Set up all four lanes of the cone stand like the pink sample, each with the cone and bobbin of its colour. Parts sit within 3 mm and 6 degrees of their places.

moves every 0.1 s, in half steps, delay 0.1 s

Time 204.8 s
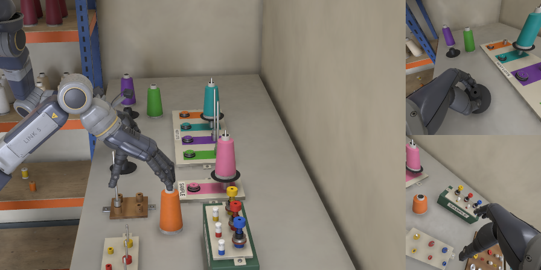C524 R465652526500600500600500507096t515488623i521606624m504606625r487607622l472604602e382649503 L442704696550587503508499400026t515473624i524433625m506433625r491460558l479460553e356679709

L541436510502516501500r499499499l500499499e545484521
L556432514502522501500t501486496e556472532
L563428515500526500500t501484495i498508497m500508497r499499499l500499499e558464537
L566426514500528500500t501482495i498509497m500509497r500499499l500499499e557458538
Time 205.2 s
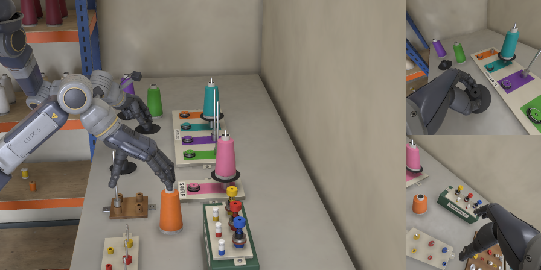C524 R465652526500600500600500507096t515488623i521606624m504606625r487607622l472604602e382649503 L453690697549587497494500400026t515473624i524433625m506432625r490459557l479459552e365675713

L566424514502528501500t501481494i498510497e558452537
L566424514502528501500r500499499e555448534
L565424512500528500500e550446530
L567426513500528500500e547446528
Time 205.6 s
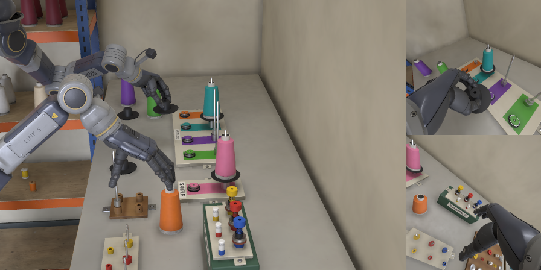C524 R465652526500600500600500507096t515488623i521606624m504606625r487607622l472604602e382649503 L468674700546588487472500404025t515473624i523433625m506433625r490458556l478458551e378665721

L566426514501528498500e545444524
L566426514501528498500e545442518
L566426514500528500500e544438512
L566434514500526500500
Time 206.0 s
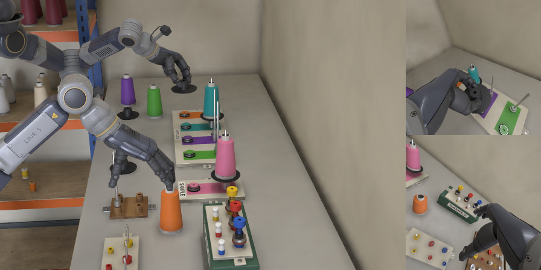C524 R465652526500600500600500507096t515488623i521606624m504606625r487607622l472604602e382649503 L485655703540588476449500414025t515473624i523433625m506432625r490457556l478458551e391648727

L568458511500526500500
L571488508502526501500
L565514506502524501500
L556528504501520498500
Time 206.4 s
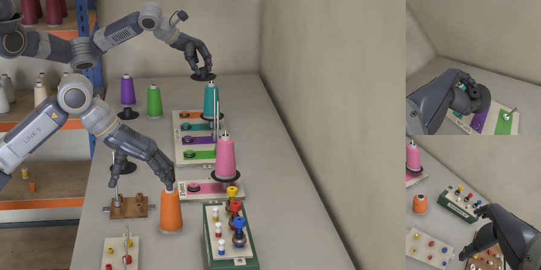C524 R465652526500600500600500507096t515488623i521606624m504606625r487607622l472604602e382649503 L499650704534589470435500424025t515473624i523433625m506432625r490457556l478458551e398642726

L534526502501512498500e512498492
L512516502
L500506503500500500500t501485496i499508498m500508497
Lt500488497i500507498m500506498r500499500
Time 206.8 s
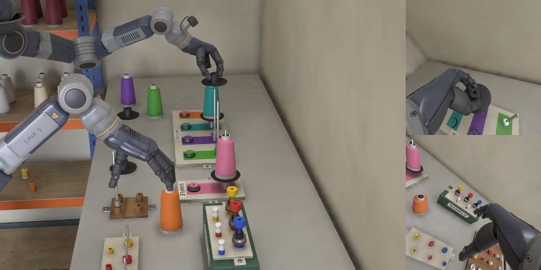C524 R465652526500600500600500507096t515488623i521606624m504606625r487607622l472604602e382649503 L506655704532589468429500430025t515473624i523433625m506432625r490457556l478458551e401641724

hold
hold
Lt501487497i499506499
hold
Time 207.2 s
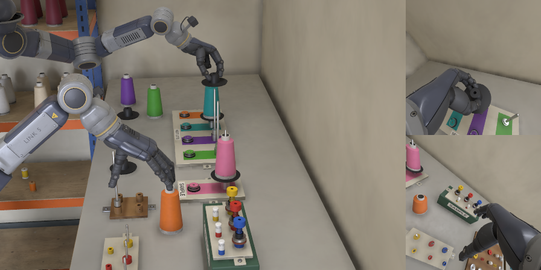C524 R465652526500600500600500507096t515488623i521606624m504606625r487607622l472604602e382649503 L506655704532589468429500430026t514474624i524433625m506432625r490457556l478458551e401641724

hold
hold
L497504500
L498510499499500502500
